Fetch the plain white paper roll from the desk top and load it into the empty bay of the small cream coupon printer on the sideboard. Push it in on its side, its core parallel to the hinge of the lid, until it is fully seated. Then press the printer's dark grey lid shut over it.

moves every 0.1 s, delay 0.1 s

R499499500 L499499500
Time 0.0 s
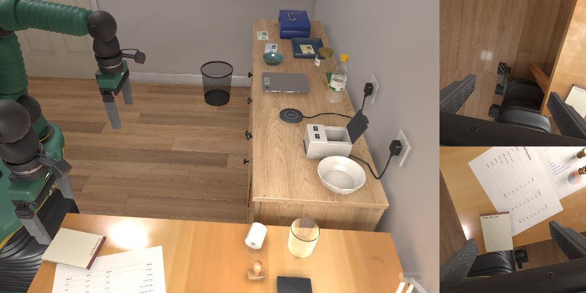C542 R409654361500600500491500400110e332584375 L427651452500600500491500400110e351586471

B498503494
B493512480
L498498502 B488524463
B484533450
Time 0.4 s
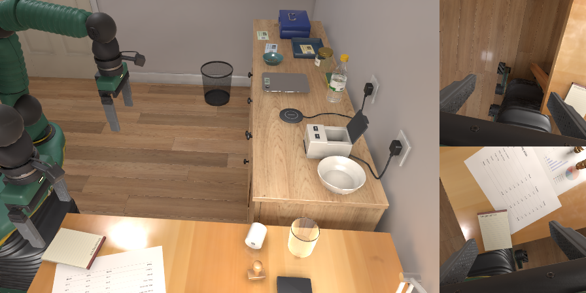C542 R403655360500600501485501401110e327584379 L426651449500600501485501401110e352586474

B482538442
R500497505 B481538442
B483532449
B488522462
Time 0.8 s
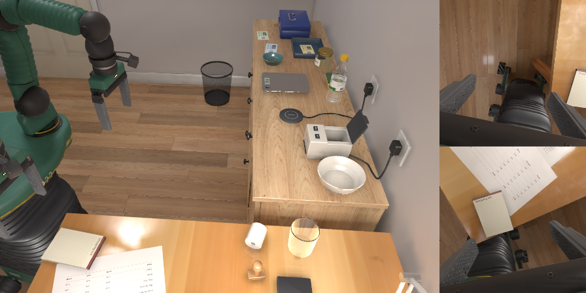C542 R385653366500600500469500405110e313584395 L423651450500600500469500405110e353586485

B494511480
B499505492
B503508492
B505516485
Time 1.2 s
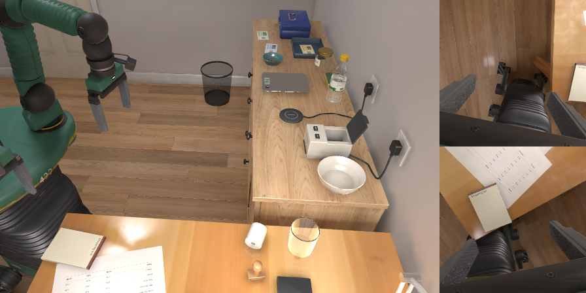C542 R381654365500600501463501407110e311584399 L423650447500600501464501407110e356586487

B506524476
B509532468
B511538461
B513544454
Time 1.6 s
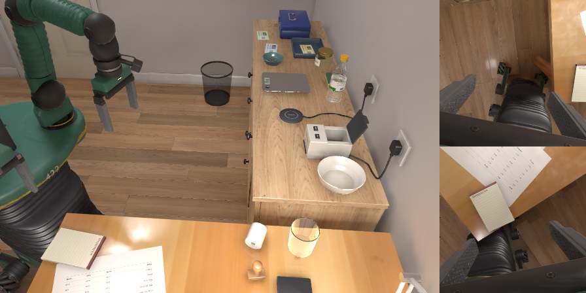C542 R381654370500600500456500410110e314584411 L430650448500600500456500410110e367586493

B515549448
B517553443
B518557439
B520561435
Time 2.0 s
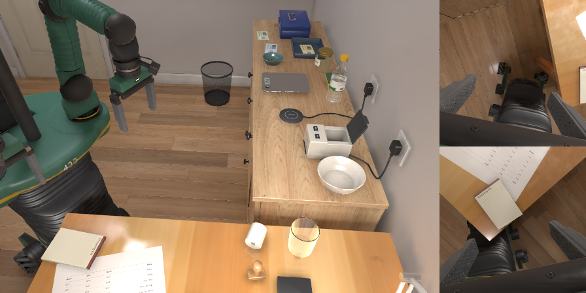C542 R382654379500600500439500421110e323584429 L445650446500600500439500421110e389586502

B521564432
B522566430
B522567429
B522567428
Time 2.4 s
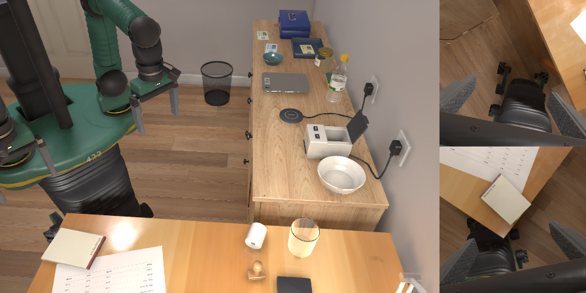C542 R385654389500600500423500436110e338584450 L461651440500600500423500436110e417586507

B521566429
B521565432
B520562434
B519559437
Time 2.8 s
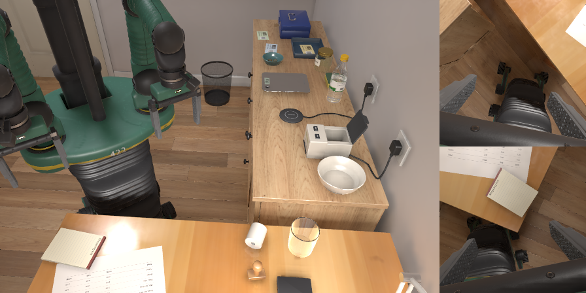C542 R389654396500600500413500451110e356584467 L473651433500600500413500451110e446586506

B517555442
B515550447
B514544453
B512538460
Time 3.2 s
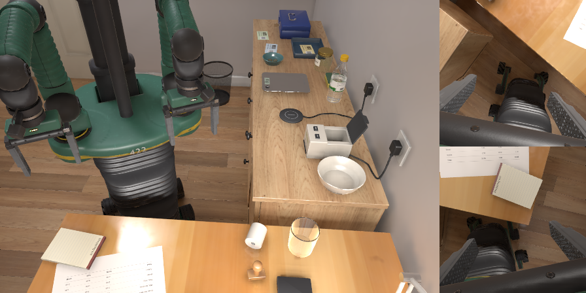C542 R394654402500600500406500466110e373584477 L483651425500600500406500466110e468586501

B509532467
B507525474
B505518481
B503510489
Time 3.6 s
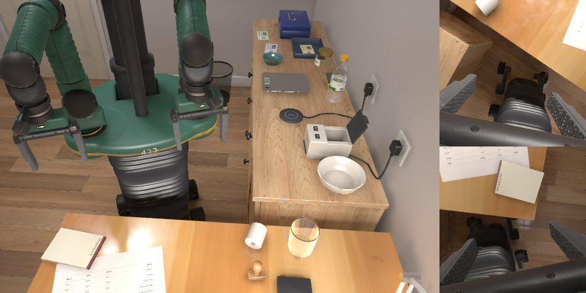C542 R397654405500600500403500474110e382584481 L488651419500600500404500474110e478586497

hold
hold
hold
hold
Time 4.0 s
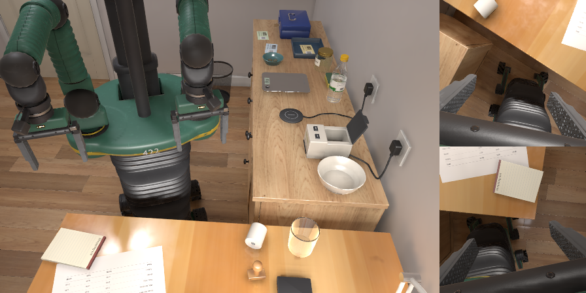C542 R396654405500600500403500475110e382584482 L487651419500600500403500475110e479586496

hold
hold
hold
hold
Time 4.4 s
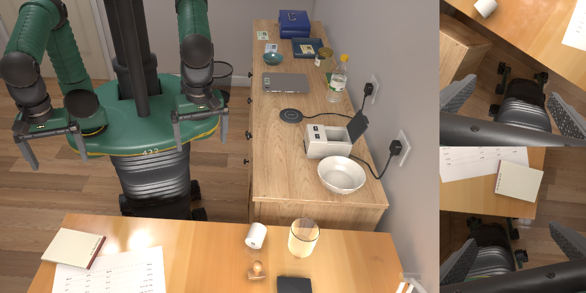C542 R396654405500600500403500475110e382584482 L487651419500600500403500474110e479586496

L509508494500504500495
L519518487500508500486
L527526480500511500500
L531529477500513500492
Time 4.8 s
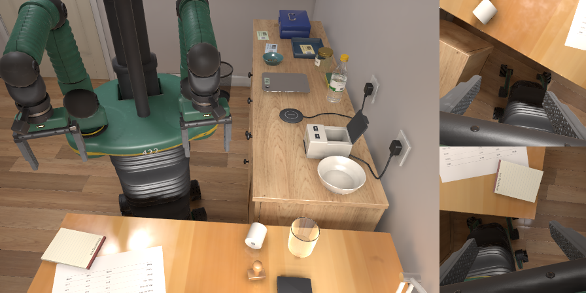C542 R396654405500600500403500475110e382584482 L494657414500600501401500484096e481587490

L533531476499514500500
L534531476499514500492
L533531477499514499500
L533531476499514499492
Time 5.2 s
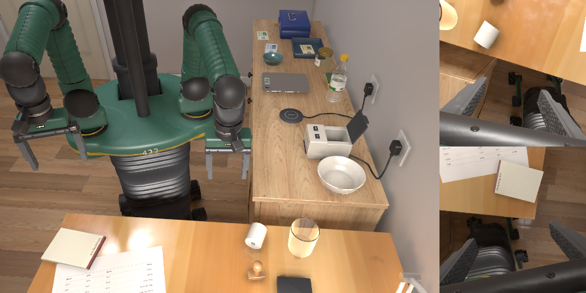C542 R396654405500600500403500475110e382584482 L510673402500600501400500507073e487593477

L532532476499515500500
L531534477499515500496
L529536479498515499500
L527537481498514499500
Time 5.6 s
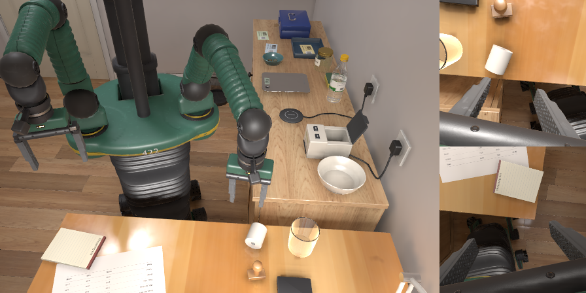C542 R396654405500600500403500475110e382584482 L523688392500600501404499529068e495602465

L520532485499511499500
L513526489499508499500
L506514495499505500500
L502503499499502500500
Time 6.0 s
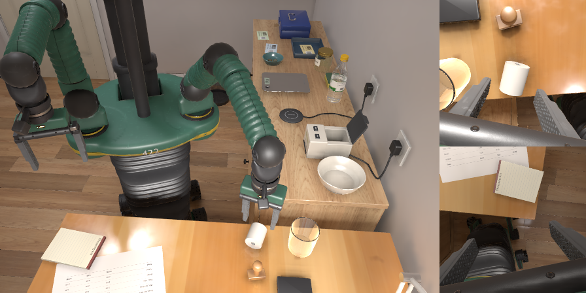C542 R396654404500600500403500475110e382584482 L528698388499600501408499539068e500609459

hold
L499498501
L499501501
L497514502
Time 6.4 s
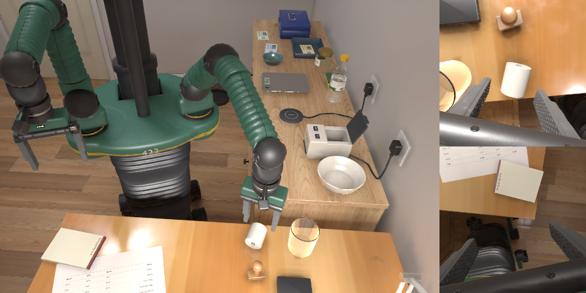C542 R396654405500600500403500475110e382584482 L528699388500600500408500539068e500609459

L495527504499499499500
L496531503
L498527502
L499517501500500500500
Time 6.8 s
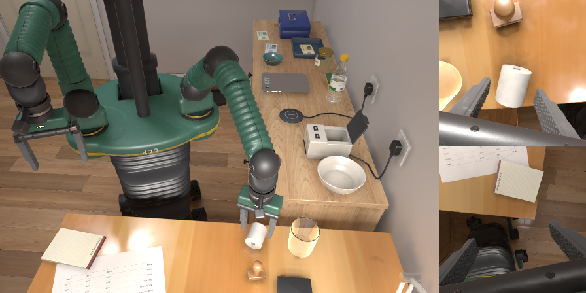C542 R396654405500600500403500475110e382584482 L526712389501600500407501538068e501611457

L499507500
L500501501
L500499501
hold
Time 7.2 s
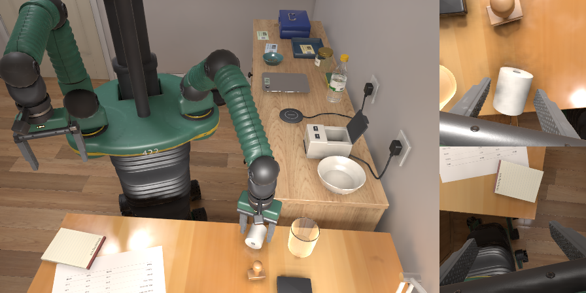C542 R396654405500600500403500475110e382584482 L526713389500600500407501538068e501612456

L499498500500500500472
hold
L500498501
hold
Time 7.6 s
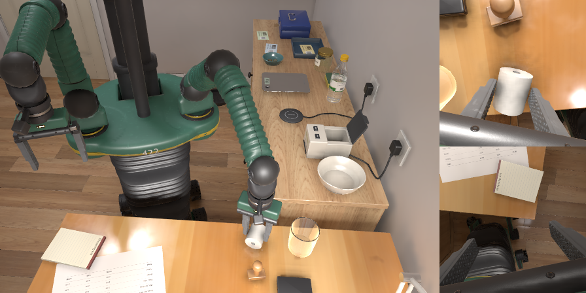C542 R396654405500600500403500475110e382584482 L526713389500600500407500538047e501612456

hold
hold
hold
L499498501500500500504
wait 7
L500497501
hold
L499497502
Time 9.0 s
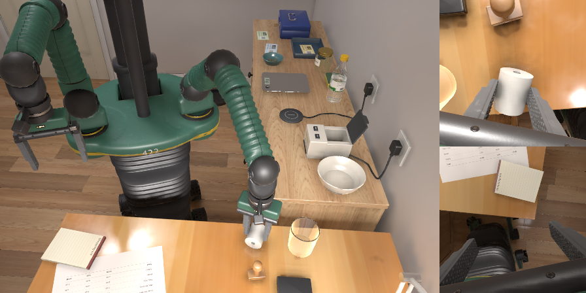C542 R396654405500600500403500475110e382584482 L526713389500600500407500538047e501612456

hold
hold
L500481501
L500463501
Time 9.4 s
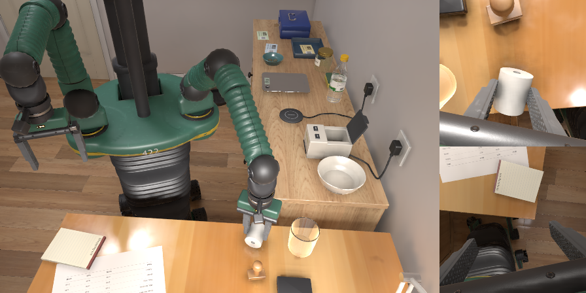C542 R396654404500600500403500475110e382584482 L526710389500600500407500538047e500611457

L501450502500499500500
L503446505500497500500
L509446513500496500500
L516451521500496500500
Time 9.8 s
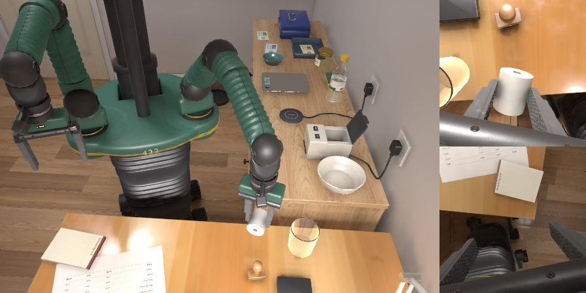C542 R396654405500600500403500475110e382584482 L527691391501600499406501535047e499604463

L525463531500496500500
L531474538501496500500
L535483542501496501500
L536488543500496500500
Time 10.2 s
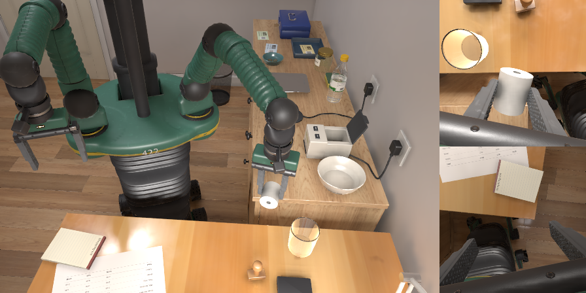C542 R396654405500600500403500475110e382584482 L540677406500600499404500529047e501598473

L536490543500496500500
L536491543501497500500
L537493544501497500500
L536495544500496500500
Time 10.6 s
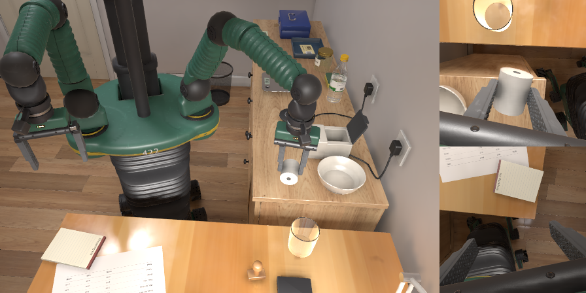C542 R396654405500600500403500475110e382584482 L554674422500600499403500525047e504595482

L536496544500496499500
L536497544500496499500
L536499544501497500500
L536500544501497500500
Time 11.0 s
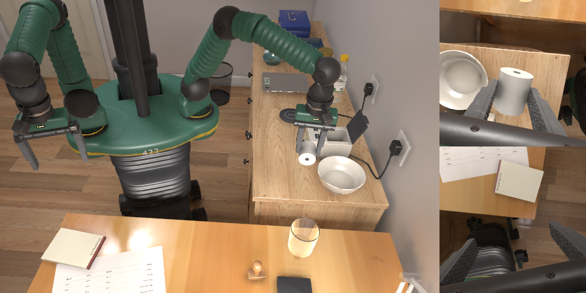C542 R396654405500600500403500475110e382584482 L572673443500600499402500519047e508595487

L536501543500496499500
L536502544500496499500
L536504544500497500500
L536505543500497500500
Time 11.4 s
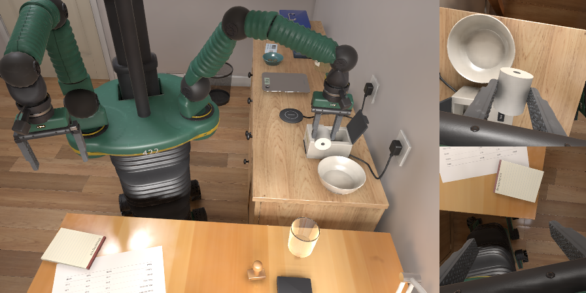C542 R396654405500600500403500475110e382584482 L588675461500600499401500514047e516598491

L536507543500496499500
L534507542500496499500
L529506536500497499500
L522505527500498499500
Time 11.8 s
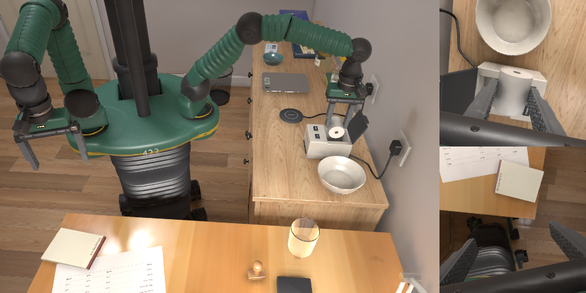C542 R396654405500600500403500475110e382584482 L602679478499600499400499509047e526604495

L511502515
hold
L499497501
hold
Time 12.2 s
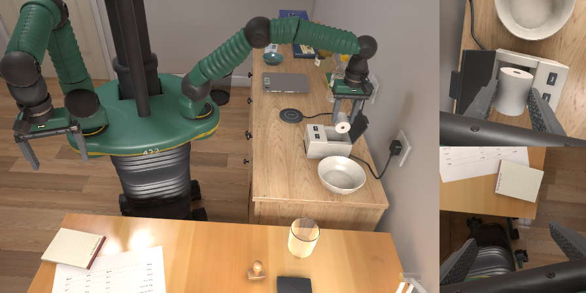C542 R396654405500600500403500475110e382584482 L606680482500600499400500508047e529605496

L499500501
L499508502500499500500
L499518504501499500500
L499525504
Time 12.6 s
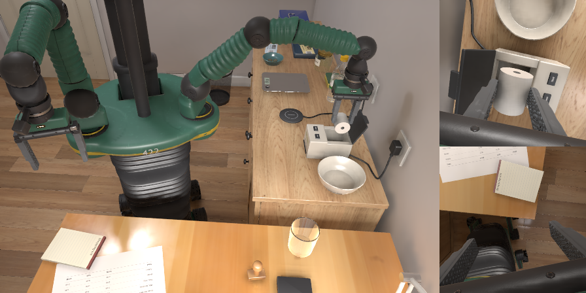C542 R396654405500600500403500475110e382584482 L606684482500600500400500507047e529606496

L499528502
L499529501
L499528501
L499523501
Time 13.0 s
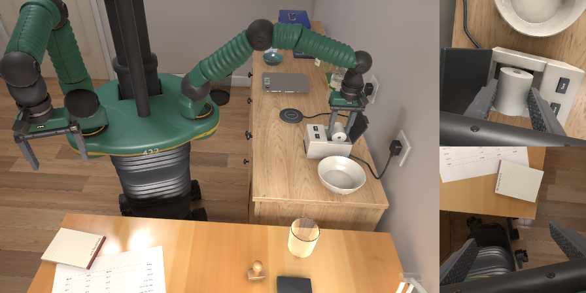C542 R396654405500600500403500475110e382584481 L606696483500600500400500507047e531608495

L499517500
L499513500
L499510501
L499504501
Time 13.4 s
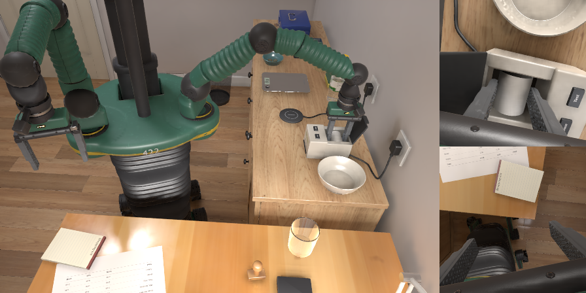C542 R396654405500600500403500475110e382584482 L606704483500600500400500508047e533610494

hold
L499498501500499499500
hold
L499498501500500500500
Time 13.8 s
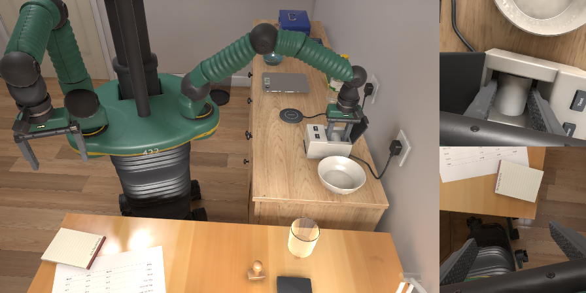C542 R396654405500600500403500475110e382584482 L606705483501600500400501507047e533610494

hold
hold
L499498500500500500510
L499498500500500500503
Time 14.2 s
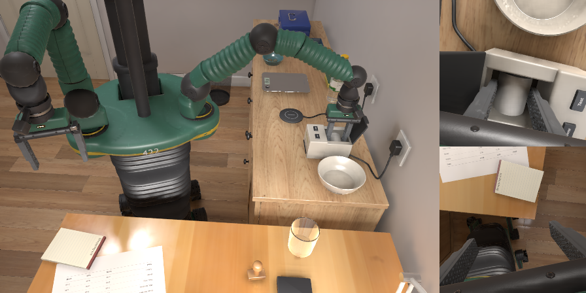C542 R396654405500600500403500475110e382584482 L606705483500600500400500507047e533610494

L499496500
L499483501
L499467501500500499491
L500455501500500497500
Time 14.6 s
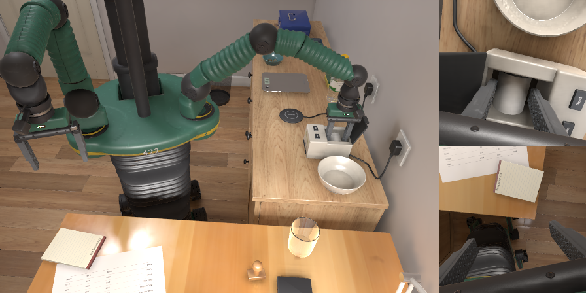C542 R396654405500600500403500475110e382584481 L606700483500600500400500507043e531608495

L503450500500500495470
L508448500499500491500
L515451499499500486473
L525460499499500485500
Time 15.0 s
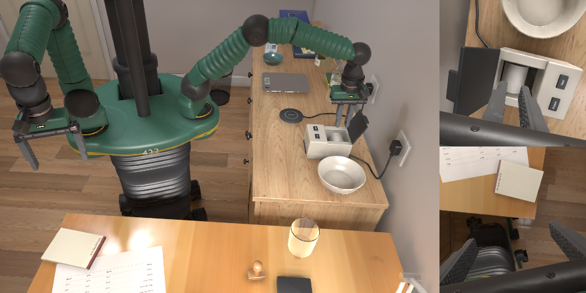C542 R396654405500600500403500475110e382584481 L610678483514599499401514507000e524601496

L535472498499500486500
L542487498499500488500
L544498498499500490500
L535509499499500493500
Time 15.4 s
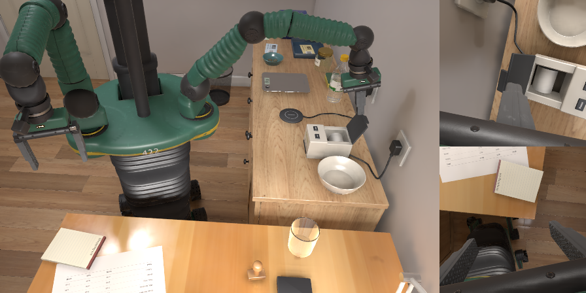C542 R396654405500600500403500475110e382584481 L627671481531595498405531507000e528605496

L523517499500500495500
L512522500
L506521500
L502513501
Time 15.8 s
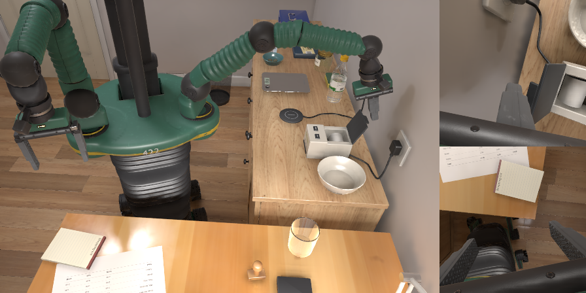C542 R396654405500600500403500475110e382584482 L634680481534594498406534507000e533610495

L500503500
hold
hold
hold
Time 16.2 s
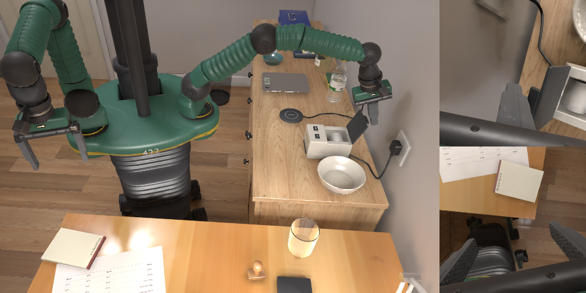C542 R396654405500600500403500475110e382584482 L634681481535594498406535507000e533610495

hold
L488495502
L477492503
L470490503500500501500
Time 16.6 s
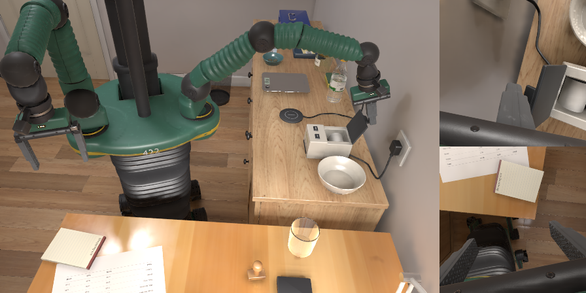C542 R397654405500600500403500475110e382584481 L630680481535594498407535507000e529606495

L468493503500500502500
L469498502500500505500
L469502502500500508500
L470508503501500510500
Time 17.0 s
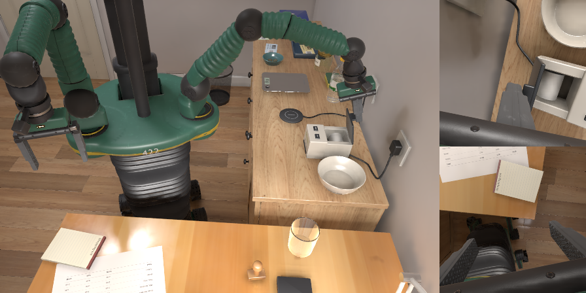C542 R396654405500600500403500475110e382584481 L617679482529596498405529507000e521599497

L472513503501500511500
L475518502501500513500
L478521502501500514500
L482522502500500513500
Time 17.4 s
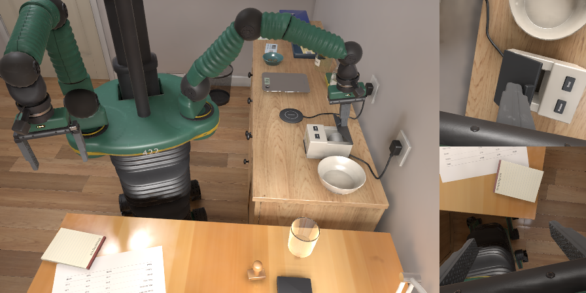C542 R396654405500600500403500475110e382584481 L606688483510600500401510507000e523601496

L486521502500500511500
L491517501500500507500
L495512500500500503500
L497505501500500501500
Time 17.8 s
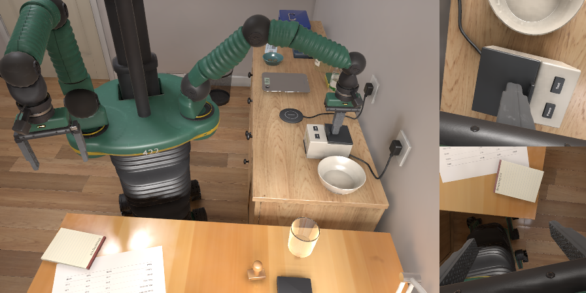C542 R396654405500600500403500475110e382584482 L603695483501600500400501507000e528605496

L498500501
hold
hold
L499486501500500500525
L497472501500500500540
